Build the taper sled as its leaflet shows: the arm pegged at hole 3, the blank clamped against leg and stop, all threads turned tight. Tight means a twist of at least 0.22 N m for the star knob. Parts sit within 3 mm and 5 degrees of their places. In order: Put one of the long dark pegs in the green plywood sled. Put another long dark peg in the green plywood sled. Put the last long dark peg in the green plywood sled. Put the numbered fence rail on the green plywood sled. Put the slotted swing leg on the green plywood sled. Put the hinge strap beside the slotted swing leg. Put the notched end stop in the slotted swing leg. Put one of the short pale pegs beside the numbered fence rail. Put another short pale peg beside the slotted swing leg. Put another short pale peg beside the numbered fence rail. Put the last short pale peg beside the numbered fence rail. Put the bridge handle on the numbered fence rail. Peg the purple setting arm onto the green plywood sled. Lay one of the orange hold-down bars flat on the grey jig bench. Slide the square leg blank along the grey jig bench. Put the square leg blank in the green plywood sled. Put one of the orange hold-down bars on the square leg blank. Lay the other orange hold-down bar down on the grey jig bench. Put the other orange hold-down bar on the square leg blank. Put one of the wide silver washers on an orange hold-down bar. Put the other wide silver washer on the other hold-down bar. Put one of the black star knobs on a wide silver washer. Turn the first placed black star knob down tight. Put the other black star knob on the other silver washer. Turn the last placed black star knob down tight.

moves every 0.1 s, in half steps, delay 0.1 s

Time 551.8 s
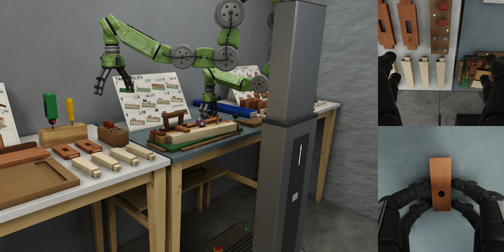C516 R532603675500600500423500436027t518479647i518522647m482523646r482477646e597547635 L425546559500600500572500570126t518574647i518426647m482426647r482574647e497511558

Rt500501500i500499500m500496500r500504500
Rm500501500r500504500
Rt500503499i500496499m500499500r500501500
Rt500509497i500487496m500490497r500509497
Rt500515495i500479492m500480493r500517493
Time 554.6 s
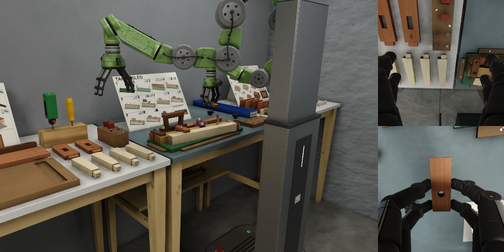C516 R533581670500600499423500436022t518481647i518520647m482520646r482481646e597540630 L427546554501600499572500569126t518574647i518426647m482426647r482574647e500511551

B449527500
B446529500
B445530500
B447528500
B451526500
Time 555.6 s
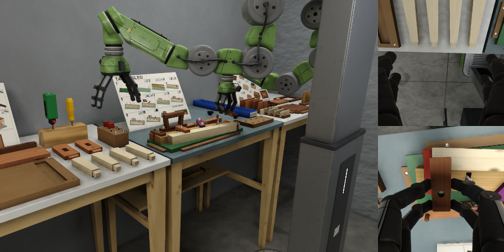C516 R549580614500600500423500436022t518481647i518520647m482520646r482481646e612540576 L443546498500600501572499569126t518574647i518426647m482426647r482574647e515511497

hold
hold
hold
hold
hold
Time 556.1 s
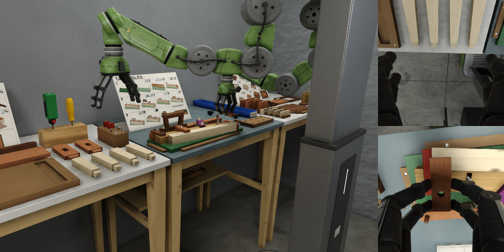C516 R549581614500600499423500436022t518481647i518520647m482520646r482481646e612540575 L442546499501600500572500569126t518574647i518426647m482426647r482574647e515511496

hold
hold
hold
hold
R489498501497502497500
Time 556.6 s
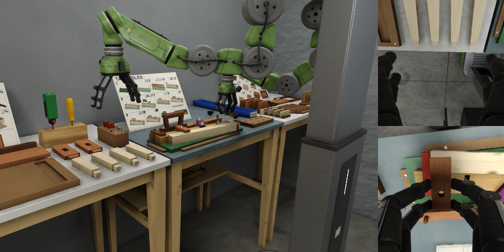C516 R549580613500600500423500436022t518481647i518520647m482520646r482481646e612540575 L443546497500600500572500570126t518574647i518426647m482426647r482574647e515511496

R475494499493504496500
R458492501490506493500
R451496503488508490500
R463506504491506493500
R482514503
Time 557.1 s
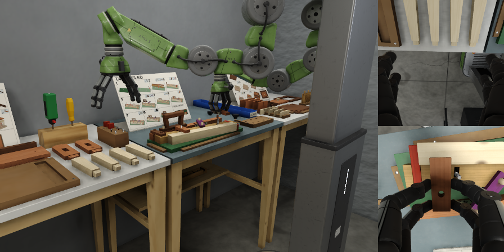C516 R542579613505600494421500439022t518481647i518520647m482520646r482481646e602535581 L443546497500600500572500569126t518574647i518426647m482426647r482574647e515511496

R498510501
R504500499499500502500
R505498497
hold
hold
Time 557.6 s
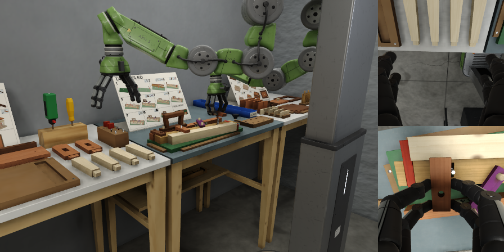C516 R538582614507599490420500441022t518481647i518520647m482520646r482481646e599536582 L443546497500600500572500569126t518574647i518426647m482426647r482574647e515511496

R501500496
R503500490
R505500489
R505500489
R503500488500500500500
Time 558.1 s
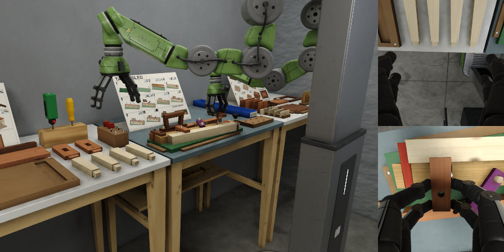C516 R538582612507599490420500441022t518481647i518520647m482520646r482481646e600536581 L443546497500600500572500569126t518574647i518426647m482426647r482574647e515511496

R503500488
R501500488
R501502488
R503502488
R503500490
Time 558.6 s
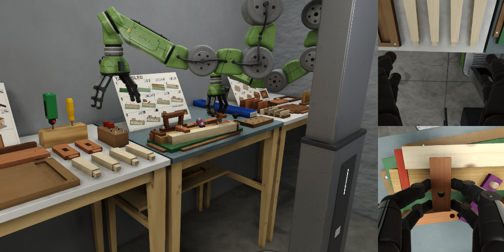C516 R538583609507599490420500441022t518481647i518520647m482520646r482481646e601537580 L443546497500600500572500569126t518574647i518426647m482426647r482574647e515511496

R503498490498500499500
R503500488
R503500488
R503502490
R502502494
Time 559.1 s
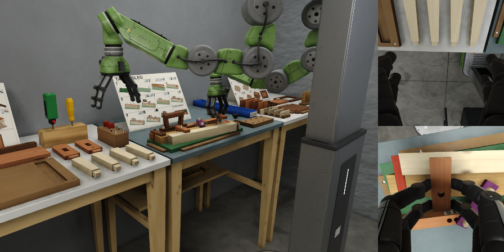C516 R538583606508599490420500440022t518481647i518520647m482520646r482481646e601537579 L443546497500600500572500569126t518574647i518426647m482426647r482574647e515511496

R502504499
R502508501
R504510501
R504510501
R502510499
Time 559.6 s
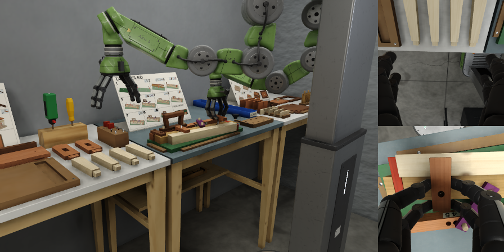C516 R538585605508599490420500440022t518481647i518520647m482520646r482481646e601538579 L443546497500600500572500569126t518574647i518426647m482426647r482574647e515511496

R502510499
R502510499
R504510499
R504510501
R502510501
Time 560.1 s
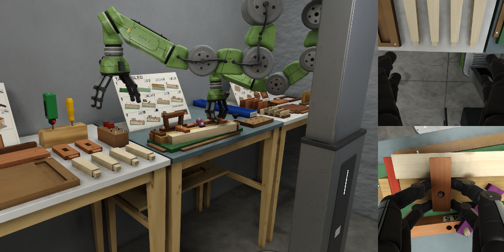C516 R538588605508599490420500440022t518481647i518520647m482520646r482481646e602540578 L443546497500600500572500569126t518574647i518426647m482426647r482574647e515511496

R502510501
R502508499
hold
R504502499
hold
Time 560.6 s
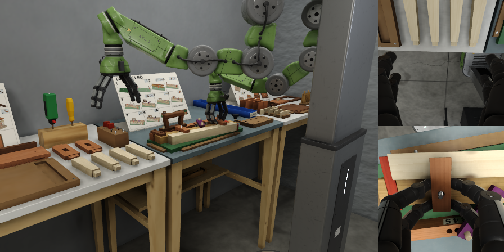C516 R538590605508599490420500440022t519482646i518520647m482520646r482481646e602541578 L443546497500600500572500569126t518574647i518426647m482426647r482574647e515511496

hold
Rt500512496i500483494m500484495r500515495
R504500499t500504499i500495499m500495499r500505499
Rt500499500i500501500m500501500r500499500
Rt500499500i500501500m500501500r500499500
Rt500498500i500501500m500501500r500498500
Rt500497500i500502500m500502500r500498500
Rt500493500i500506500m500506500r500494500
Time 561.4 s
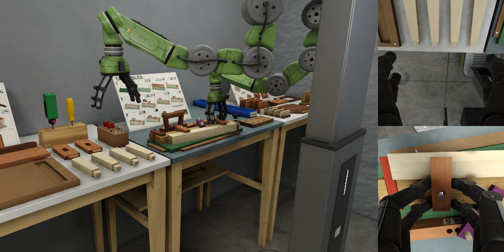C516 R538590605508599490420500441026t519480647i518522647m482522647r482479646e602541578 L443546497500600500572500569126t518574647i518426647m482426647r482574647e515511496

R502496499t500492500i500507499
R502482499t500492500m500503500
R502466501t500497500i500505499
R502454501t500501500i500501500
R507452504500502500500i500499500
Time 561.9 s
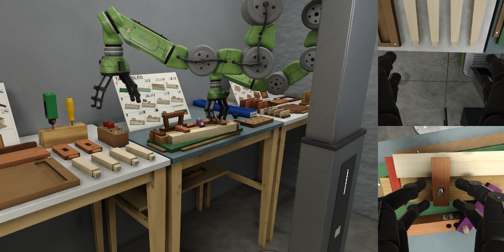C516 R538585605507599490420500441042t519471646i518529646m482527647r482473646e602539578 L443546497500600500572500569126t518574647i518426647m482426647r482574647e515511496

R519470528502520499500i500498501
R532496555504538499500
R545512577504552499500
R550518587506562500500i500499500
R553522590506564500500
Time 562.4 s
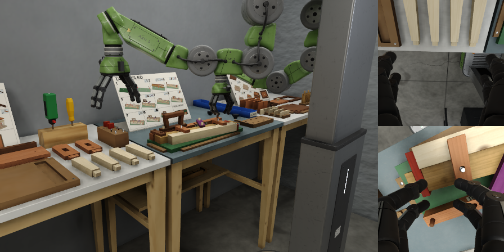C516 R545582619505599491405502469039t519473646i518528647m482527647r482473646e604538582 L443546497500600500572500569126t518574647i518426647m482426647r482574647e515511496

R554522588506564500500
R552522588509564498500
R552522588509564498500
R552522589509564498500
R552522589508564500500
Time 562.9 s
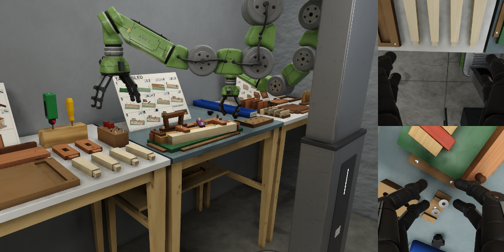C516 R558588641501600494403503524038t519473646i518527647m482527647r482473646e608543589 L443546497500600500572500569126t518574647i518426647m482426647r482574647e515511496

R551520585506562500500
R548522578506558500500
R532524555506540500500
R517526528504520499500
R508516509504508499500
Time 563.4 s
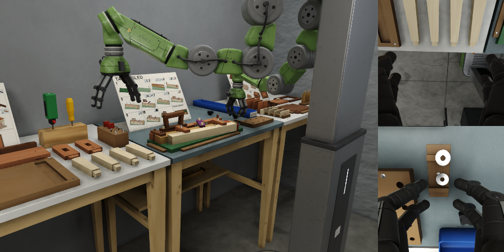C516 R570595663500600499430501571038t519473646i518527647m482527647r482473646e610543598 L443546497500600500572500569126t518574647i518426647m482426647r482574647e515511496

R502504501502502501500
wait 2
Re501482496
R502498499
R502504499t500501500i500499500m500499500r500501500
R502516499t500507498i500489497m500489497r500510497
